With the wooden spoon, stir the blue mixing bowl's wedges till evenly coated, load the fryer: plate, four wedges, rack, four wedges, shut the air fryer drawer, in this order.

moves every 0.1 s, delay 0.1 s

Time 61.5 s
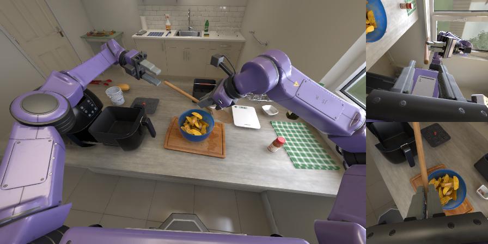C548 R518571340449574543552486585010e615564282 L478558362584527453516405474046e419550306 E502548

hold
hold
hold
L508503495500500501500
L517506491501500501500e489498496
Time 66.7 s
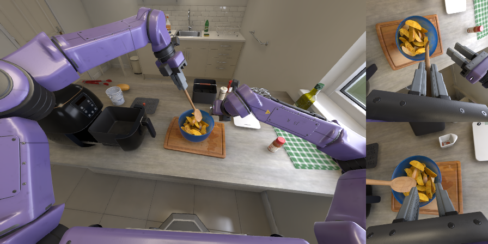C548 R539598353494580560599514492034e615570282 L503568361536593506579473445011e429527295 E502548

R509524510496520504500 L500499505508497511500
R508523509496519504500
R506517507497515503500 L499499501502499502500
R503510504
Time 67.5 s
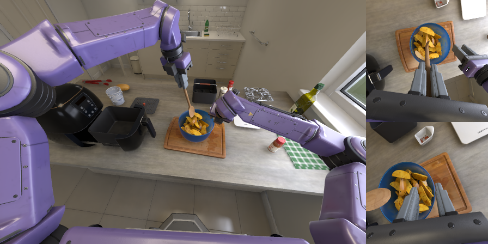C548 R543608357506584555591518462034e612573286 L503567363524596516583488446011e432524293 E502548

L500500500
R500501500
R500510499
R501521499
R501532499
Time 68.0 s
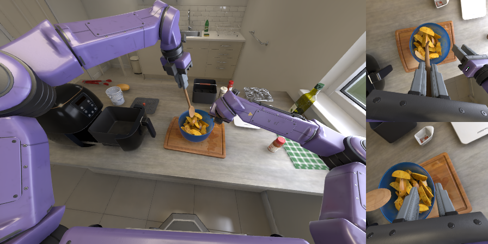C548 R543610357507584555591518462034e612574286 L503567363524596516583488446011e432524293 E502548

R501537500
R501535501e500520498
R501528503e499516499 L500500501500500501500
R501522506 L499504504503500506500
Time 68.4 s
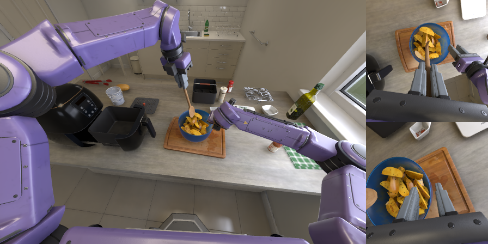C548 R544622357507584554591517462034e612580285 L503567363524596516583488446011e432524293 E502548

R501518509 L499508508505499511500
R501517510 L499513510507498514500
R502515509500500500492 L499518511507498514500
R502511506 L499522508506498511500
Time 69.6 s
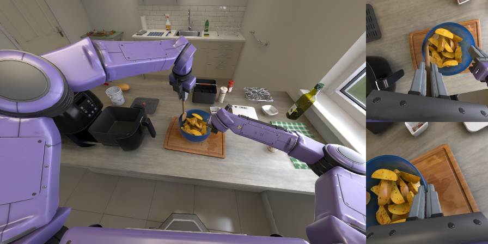C548 R544631361507584554591517462006e611583286 L502587368503596527585512448011e440526295 E502548

hold
hold
R500500500501500501500
L499500494499500501500
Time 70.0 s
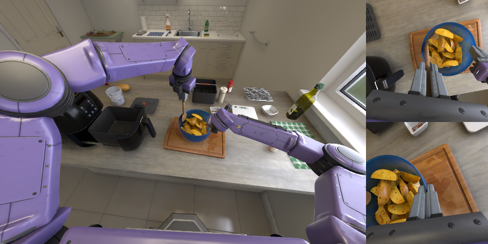C548 R544631361507584554591516462005e611583286 L502587368503596527585512448011e440526295 E502548

L498501485497500501500
L499501473494500501500
L504501464491500500500
L513501463489500498500
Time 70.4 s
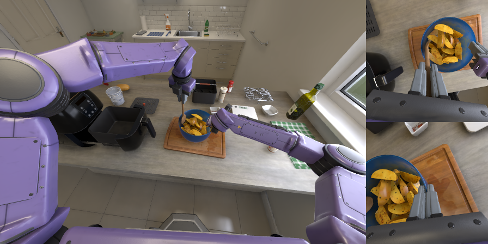C548 R544631361507584554591517462005e611583286 L502587362502597522584510447011e438524294 E502548

L522503467489500495500
L530505477491501492500
L535506487494501489500
L535508499498501488500
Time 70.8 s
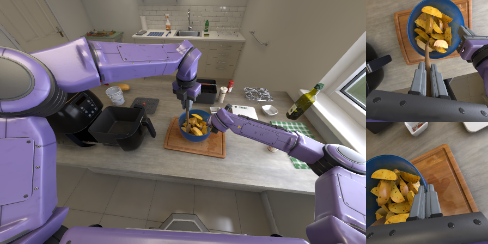C548 R544631361507584554591517462005e611583286 L509588351507599512585500447011e439525295 E502548

L534510509500501487500
L529512518503502487500
L520512526506501489500
L509510529510500494500e503508505
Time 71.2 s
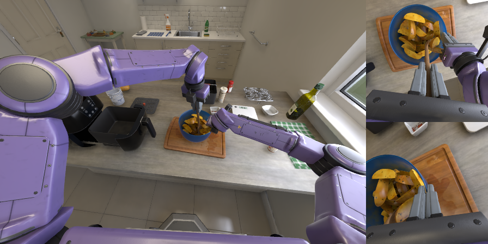C548 R544631361507584554591517462005e611583286 L521592356521597515583490446011e441531299 E502548

L500508528511499497500
L491506526511498502500
L484503523510498506500
L479501519509497510500
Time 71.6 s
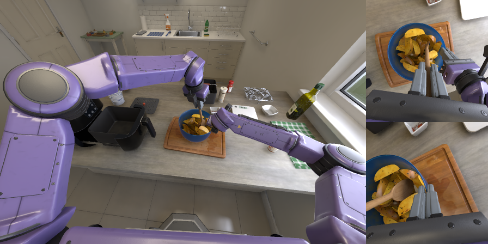C548 R544631362507584554591517462005e611583286 L520594364522594524584494445011e442532300 E502548

L475499512507497512500
L471499504504497515500
L471499495500497517500
L477498486495498514500
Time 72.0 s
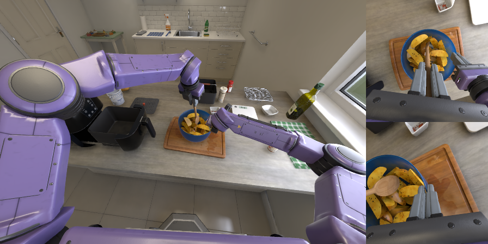C548 R544631362507584554591517463005e611583286 L513594367513595529584505447011e441529297 E502548

L482496480492498511500
L489495477491498508500
L497496475489499503500
L507497477489500498500
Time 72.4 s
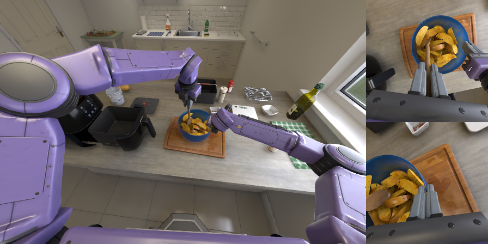C548 R544631361507584554591517463005e611583286 L507592360503598521585509447011e442526295 E502548

L515499479489501493500
L522501483490502489500
L527503489492503485500
L530505497494503482500
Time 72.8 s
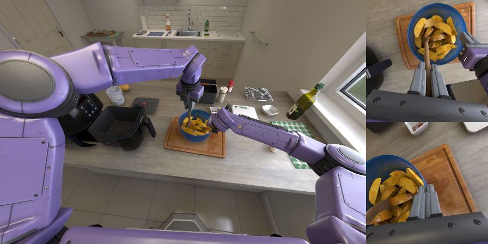C548 R545631361507584554591516463005e611583286 L512592355506599515585503448017e443527296 E502548

L529505505498503482500
L525505512501503483500
L521505517504502486500
L512505520505501490500e496509507
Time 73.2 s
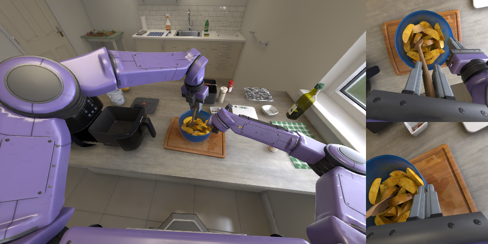C548 R545631361507584554591516463005e611583286 L519593357517597518584496446012e442530298 E502548

L500504525508500496500e499503503
L492503523509500501500
L486501519508499504500
L480499513506498507500
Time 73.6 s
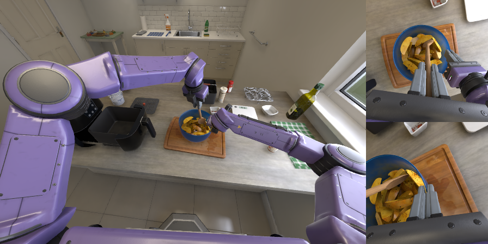C548 R544631361507584554591516462005e611583286 L519595365520594526584498446012e442531299 E502548

L473498507504497511500
L473498499501497514500
L477497491498498513500
L482496483494499510500
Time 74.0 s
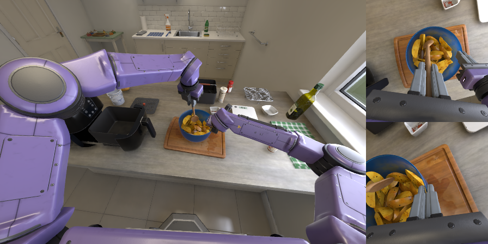C548 R544631361507584554591517462005e611583286 L511594366510595529585507447012e442528297 E502548

L486495479491499508500
L495496477489499504500
L502497475488500500500
L511499478488500496500
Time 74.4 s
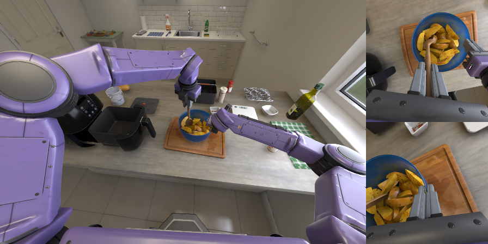C548 R544631361507584554591517462005e611583286 L507592359503598520584508447012e442526295 E502548

L518500482490501491500
L523502488492502488500
L525504495495502486500
L524505503499502487500
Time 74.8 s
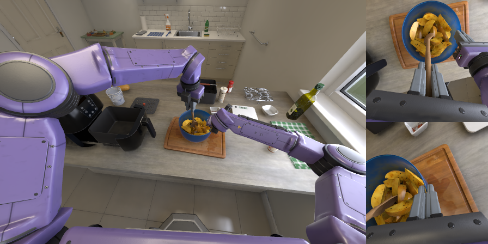C548 R544631361507584554591517462005e611583286 L513592354511599512584497446012e441528297 E502548

L522505512504501489500
L518506517506501491500
L512506523509500494500
L505504525510499497500e504502501
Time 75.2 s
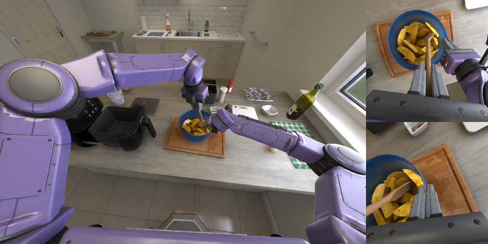C548 R545631361508584554591516462005e611583286 L520594358521596517584491446012e442531299 E502548

L498504525511499500500
L489503523510499504500
L479504520509498509500
L473503514507496514500
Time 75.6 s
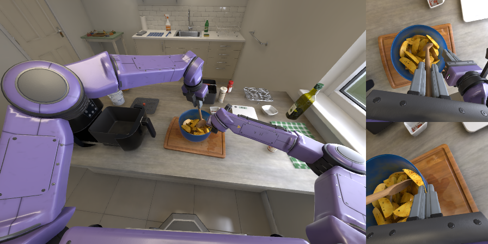C548 R544631362507584554591517462005e610583287 L519594365524594525583494445013e440531300 E502548

L469502505504496518500
R499500500 L475497495501497516500
L481496490499498513500
R502500500 L485497492498498510500
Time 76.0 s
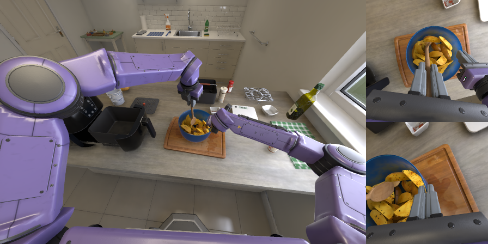C548 R543631361506584555592517464005e610583286 L510594365509596528584507447011e441528296 E502548

hold
hold
L494501501
R503500500
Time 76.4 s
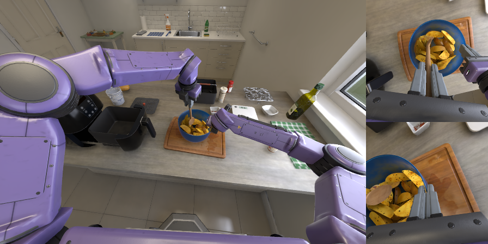C548 R543631361506584554592517464005e611583286 L509593364508596525584507446011e441527296 E502548

hold
L493500499500498507500
L491499494498498508500
L491498487495498508500
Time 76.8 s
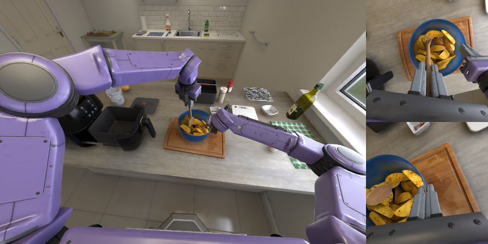C548 R543631361506584555592517464005e611583286 L509593363508597524584507446011e441527296 E502548

L493498480492498507500
L499498477490499505500
L508499476489500500500
L518500480490501494500
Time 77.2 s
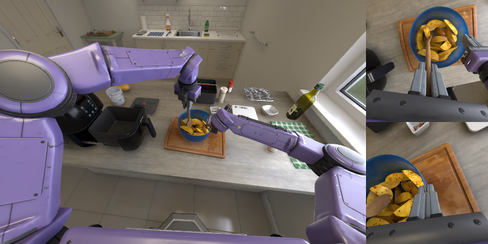C548 R544631361506584554591517463005e611583286 L507592357502599516584507447011e443525295 E502548

L524502484491501490500
L527504492494501488500
L530505500497502487500
L529507510500502487500
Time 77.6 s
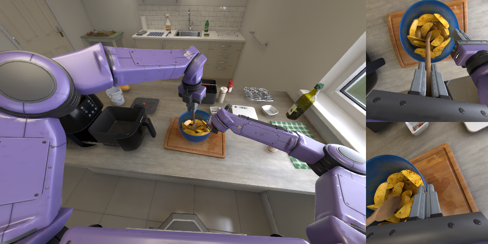C548 R544631361507584554591516463005e611583286 L516593353512599511584496447011e443528297 E502548

L524506520504501489500
L516506526507501492500e503511507
L507504532511500496500e506506504
L497505533511500499500e503504502
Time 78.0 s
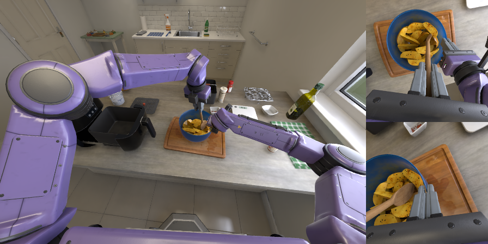C548 R545631362508584554591516461005e611583286 L522594359518597516584493446011e446531299 E502548

L486505532511498504500
L475505526510497509500
L468505518508497513500
L463502507504496515500
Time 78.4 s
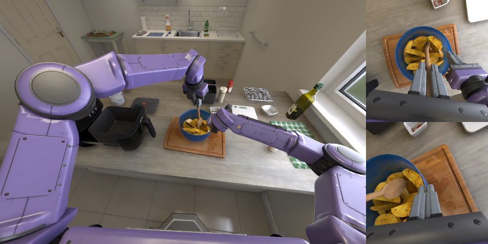C548 R544631362507584554591517462005e610583287 L518594367519595524584497445012e444531299 E502548

L460500496501496518500
L466499485498497517500
L476497476494498514500
L489495470491499509500
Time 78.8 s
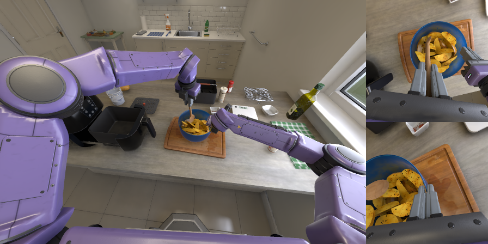C548 R544631361507584554591517462005e611583286 L507594364505597523585508447011e442527296 E502548

L499495468489499504500
L509497470489500498500
L519498474490501493500
L527501481491502489500
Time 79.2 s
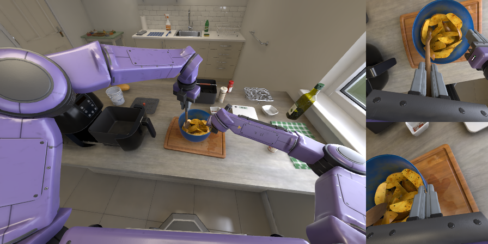C548 R544631361507584554591517463005e611583286 L506592354501599514585507447011e442525294 E502548

L531502490494501488500
L534504499497502486500
L535506509500502485500e500516512
L532508519503503484500e498516512
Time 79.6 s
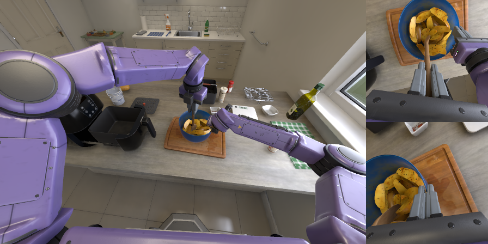C548 R545631361508584554591516462005e611583286 L515592352508599511585499448015e446527296 E502548

L525509528506503486500e498516512
L515508532507502489500e497514510
L501505533508501494500e497511508
L488502531509499499500e496505503
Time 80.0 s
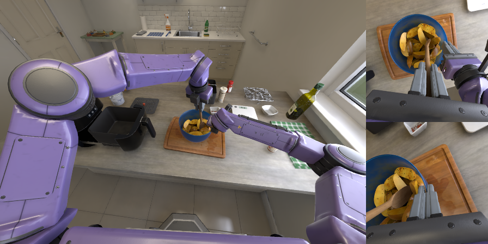C548 R544631361507584554591516462005e611583286 L522594362518596520584496446011e447531299 E502548

L477503527508498504500e496500500
L471503521506498508500e496496497
L468499511504498510500e495490493
L468496496500498511500e493487491
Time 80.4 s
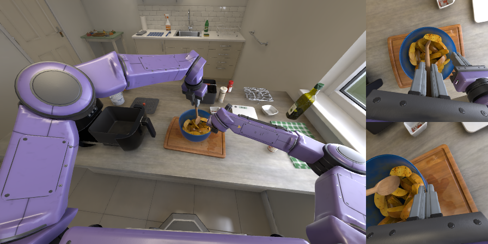C548 R544631361507584554591516462005e611583286 L515595368512596527585504447011e446530298 E502548

L470494486497498511500e494486490
L478495477493499509500e495487490
L485495471490500506500e495490491
L494496469488500503500e495494494
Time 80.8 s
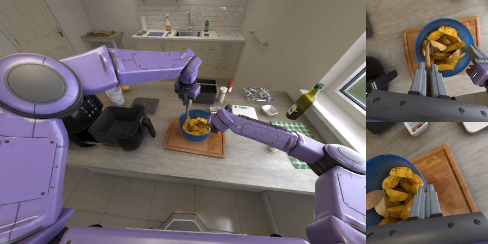C548 R544631362507584554591517462005e611583286 L506593363502597523585511448011e443526295 E502548

L504498469488500500500e497497497
L514498473489500496500e498500500
L523500479492501491500e498503503
L529501487494501489500e499508506
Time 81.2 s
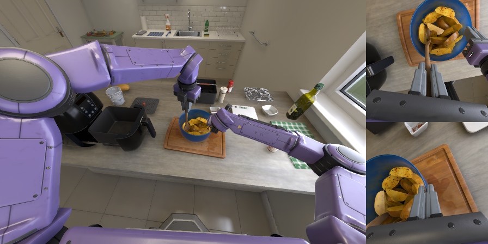C548 R544631361507584554591516462005e611583286 L507592353502599511585504447011e442525294 E502548

L533503495496502487500e500512509
L532504506500501487500e502513510
L530505515503501487500e502514511
L524505524507500489500e503513510
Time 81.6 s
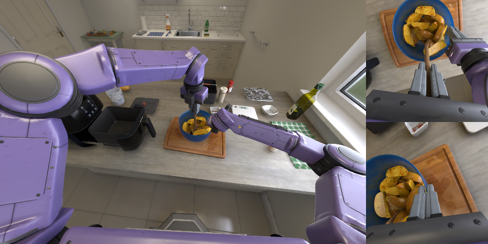C548 R545631361507584554591516462005e611583286 L517593352513599510584494446011e445528297 E502548

L515505531510500493500e504512508
L504504533511499496500e503508505
L493502533511499501500e504504502
L483501529511498504500e500498499
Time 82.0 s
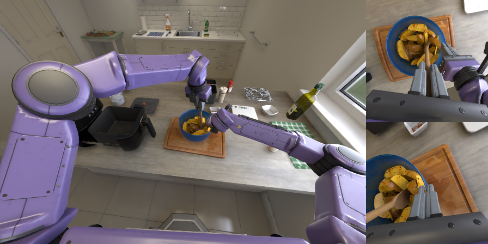C548 R544631361508584554591516462005e611583286 L522595362519596519584494446011e447532299 E502548

L474502523510497509500e499494496
L468502514507497512500e499490493
L467500502502498513500e498488491
L466497494499498513500e498487490
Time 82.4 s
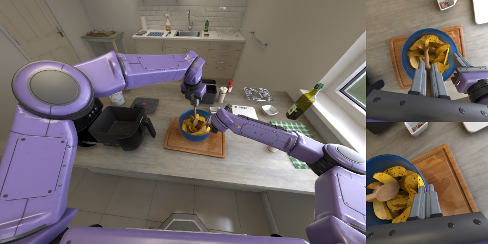C548 R543631362506584554591517463005e611583286 L515595368515595527585502447011e443530298 E502548

L469498488498497515500e504487489
L477499489498497515500e509490491
L485500494e511493494
L491502499e513496496
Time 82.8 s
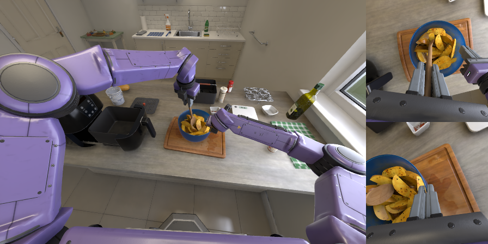C548 R543631362506584555591517463005e611583286 L508593365509597523585505447015e441527296 E502548

L493503501501498509500e513497496
L495503502e513498497
Le510497497
hold
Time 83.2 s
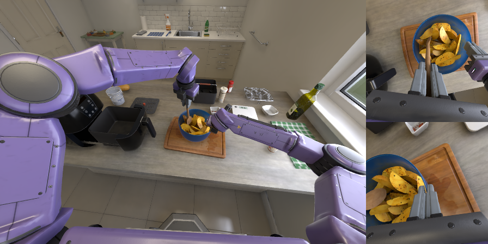C548 R544631361507584554591517462005e611583286 L506593364504598522584508447011e443527296 E502548

L496499499501498505500
L493499493499498505500
L494498484495499505500
L498497474491500503500
